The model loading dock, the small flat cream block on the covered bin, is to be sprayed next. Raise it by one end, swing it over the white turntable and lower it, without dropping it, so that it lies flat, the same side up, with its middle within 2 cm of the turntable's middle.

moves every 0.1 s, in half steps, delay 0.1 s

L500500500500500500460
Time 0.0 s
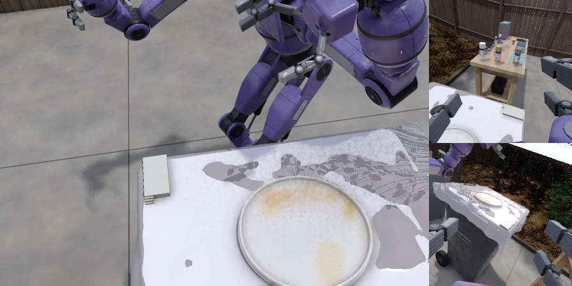C547 R420646508555515418420483443128e416707593 L513605402411529464456469584128e595664445

L490508498499496498460
L476522496500490496460
L457538494499484494500
L442552495499476489460
L434562496500472487463
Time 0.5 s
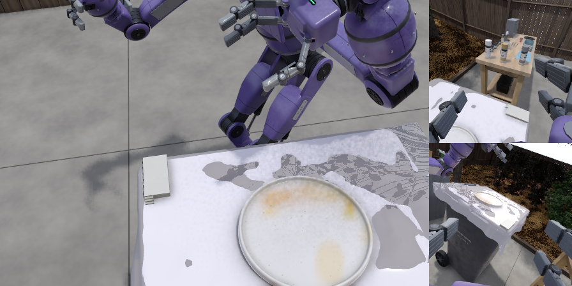C547 R420646508555515418420483443128e416707593 L505613401418534453444472578097e596663446

L432564502500472487500
L431566509501470488500
L433568512501470488500
L433568517503470488500
L434568520505470487500
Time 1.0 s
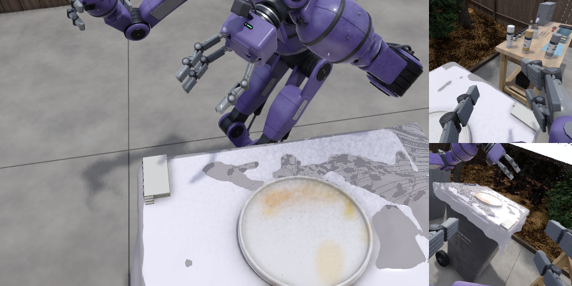C547 R420646508555515418420483443128e416707593 L486631403440543433421479558078e594650444

L437570526505470487500
L440570527505470487500
L443570529507470488500
L446568530507470488500
L448568531508470489500e377390521
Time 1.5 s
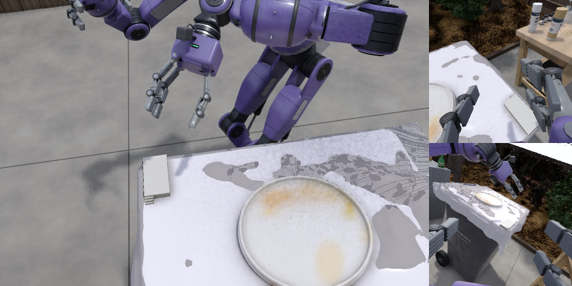C547 R420646508555515418420483443128e416707593 L471649409465552422407487534078e578624442

L451568532510468489500
L454568533511470490500
L456566534511470490500e372462528
L462564532511470490500e383496516
L466562527510474493500e401524506
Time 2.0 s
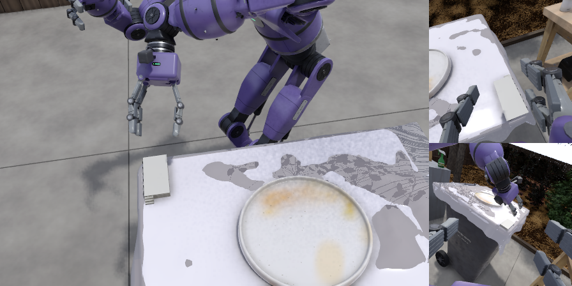C547 R420646508555515418420483443128e416707593 L457669419498562421400496500078e536603450

L475552521509478496500e428534499
L483538515507484497500e452548488
L491522509505490497500e476544483
Le493522490
L500500500
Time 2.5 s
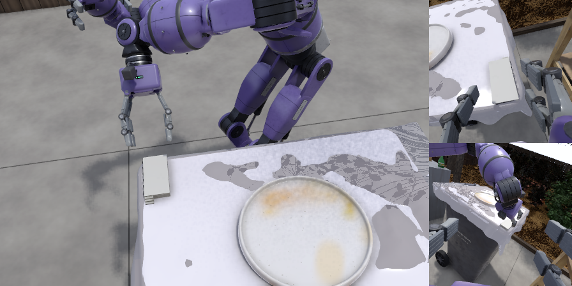C547 R420646508555515418420483443128e416707593 L453678423511566426401500485078e523612448

hold
L500500500500500500503
L501502497505500502500
L499504494517500503500
L502506490526500503500
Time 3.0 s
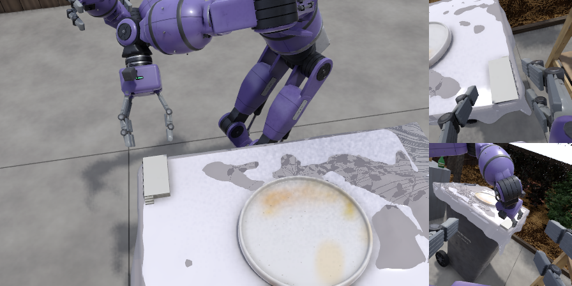C547 R420646508555515418420483443128e416707593 L453679422510569428401500486081e524612448

L504510489531500505500
L502512490536500505500
L502512490536500505500
L500512491534502506500
L501514493534500506500
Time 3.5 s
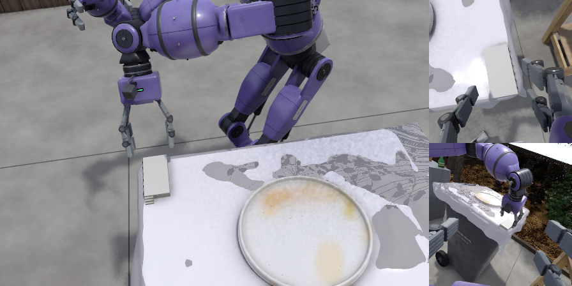C547 R420646508555515418420483443128e416707593 L453682420506590456401500486081e532615444

L501516493536500505500e515520489
L501518493536500505500e510522489
L501522493534500506500e508522489
L502524495534500506500
L503526496529500504500
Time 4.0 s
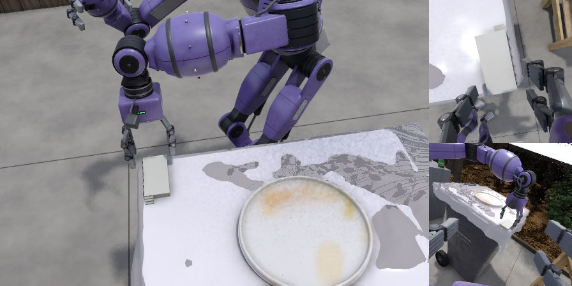C547 R420646508555515418420483443128e416707593 L453688418502599489401500486081e535620441

L499526498521500503500
L497524499514500502500
L500520500505500502475
L500512500
L502506499
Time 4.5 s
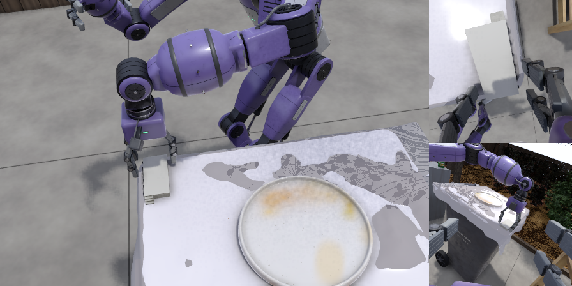C547 R420646508555515418420483443128e416707593 L453693417500600500401500486081e534623441

hold
hold
hold
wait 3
L500490500
L500478500
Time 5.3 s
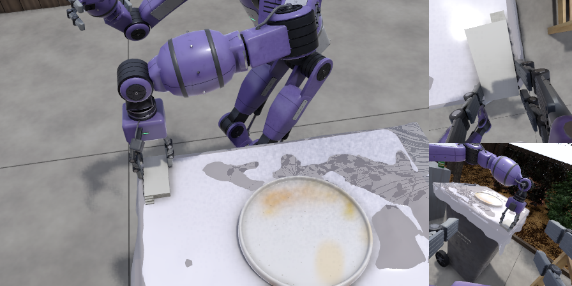C547 R420646508555515418420483443128e416707593 L453694417500600500401500486061e534623441

L504466498
L509462496
L517464490
L521468488
L514482491
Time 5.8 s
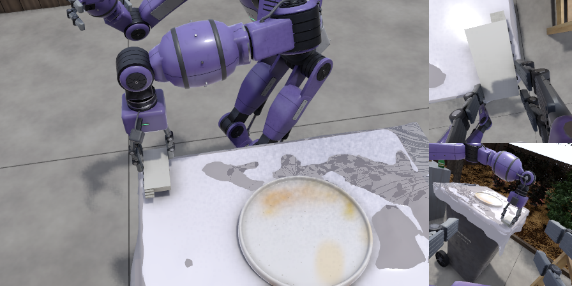C547 R420646508555515418420483443128e416707593 L456684416499600500401499486061e537620441

hold
L500500500
hold
L504498498
L523496489
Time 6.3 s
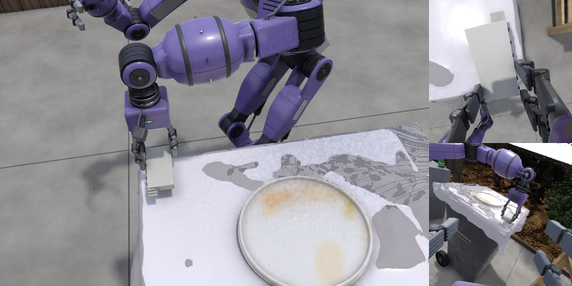C547 R420646508555515418420483443128e416707593 L457683415500600500401500486061e538620441

L545494478e540508492
L568492470
L580490464
L589488459
L595490457
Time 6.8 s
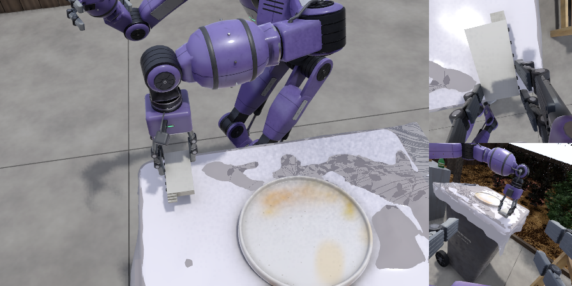C547 R420646508555515418420483443128e416707593 L474681408499600500401499486061e555621439

L596492456
L596494454
L594496455
L595496457
L596500456
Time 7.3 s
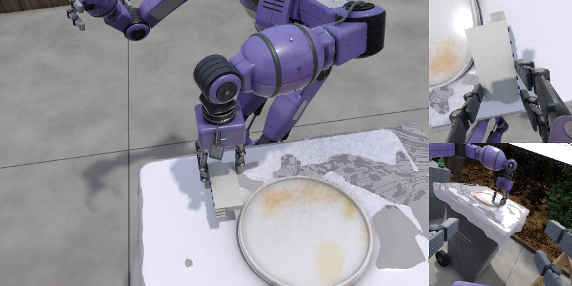C547 R420646508555515418420483443128e416707593 L501679395499600500401499486061e574625441

L596502454
L596508456
L593512458
L582520463e534508510
L569528467e524502508
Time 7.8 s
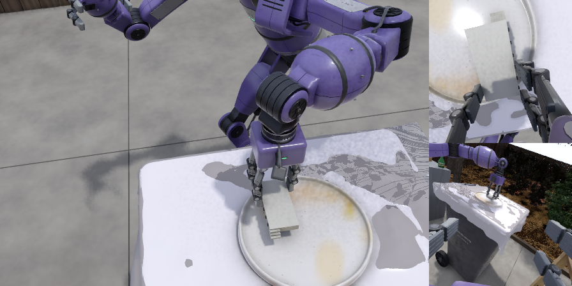C547 R420646508555515418420483443128e416707593 L527681384499600500401499486061e586629444

L545536478
L525536488
L511528495
L502516499
L498506501
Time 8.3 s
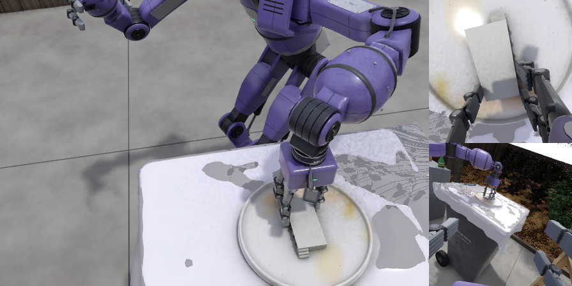C547 R420646508555515418420483443128e416707593 L536689379500600500401500486061e589630445

hold
L500502500
hold
L500502500500500500519
hold
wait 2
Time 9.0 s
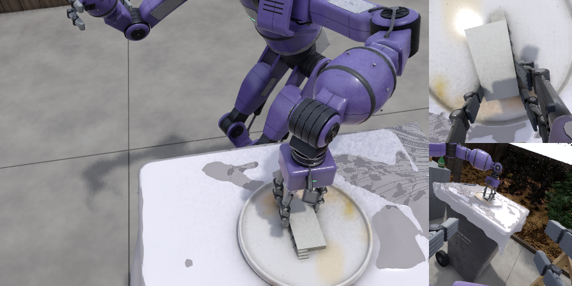C547 R420646508555515418420483443128e416707593 L536690379500600500401500486070e589630445

hold
hold
L500498500
L500486500491500500500
L500470500482500500500
L502454504474500501500
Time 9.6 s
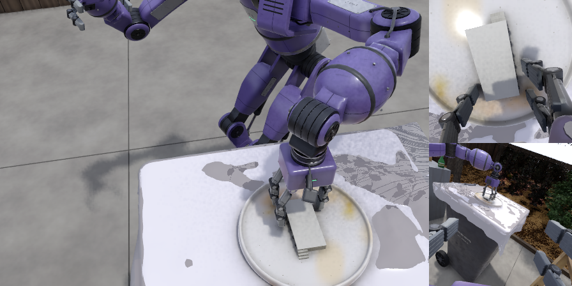C547 R420646508555515418420483443128e416707593 L536688379500600495401499486080e592631446

L501446506469500504500
L501444511464500504500
L500446513464500504500e546512527
L502448519464500504500
L502450523465500501500
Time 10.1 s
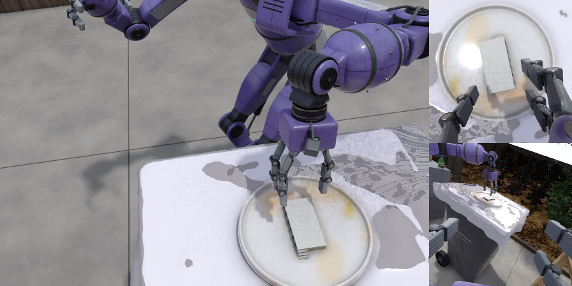C547 R420646508555515418420483443128e416707593 L536674381497594467401492487080e603634452

L501454526466500503500
L502458528468500502500
L501466526474500501500
L501478520483500502500
L501488511491500500500
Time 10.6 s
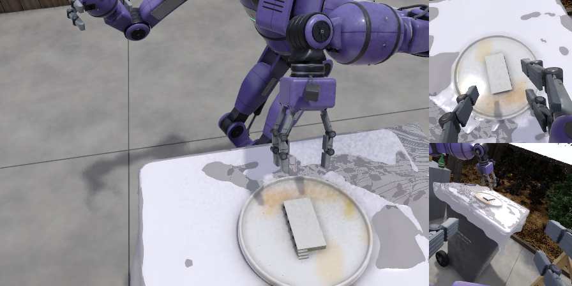C547 R420646508555515418420483443128e416707593 L537662389495579439401487490080e613639459

hold
hold
hold
hold
hold
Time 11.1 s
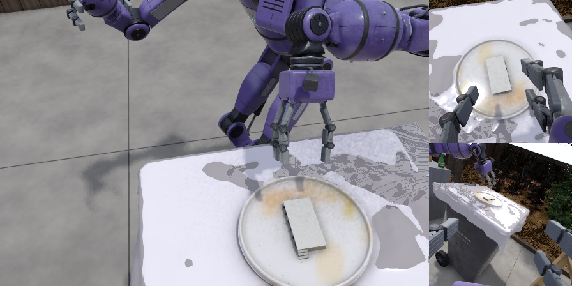C547 R420646508555515418420483443128e416707593 L537660390495576436401486491080e614640460

hold
hold
hold
hold
hold
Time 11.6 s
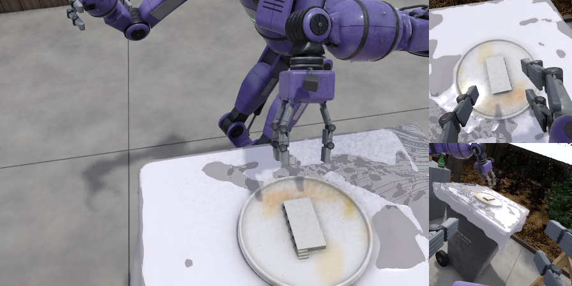C547 R420646508555515418420483443128e416707593 L537661390495576436401486491080e614640460

hold
hold
hold
hold
hold
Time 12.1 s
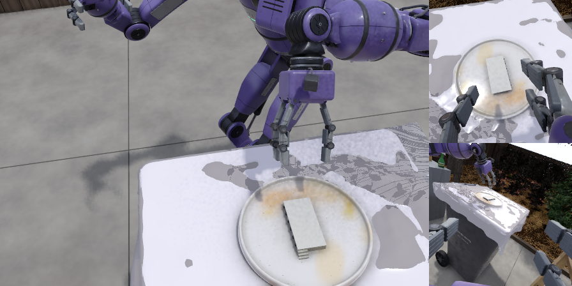C547 R420646508555515418420483443128e416707593 L537661390495576436401486491080e614640460

done
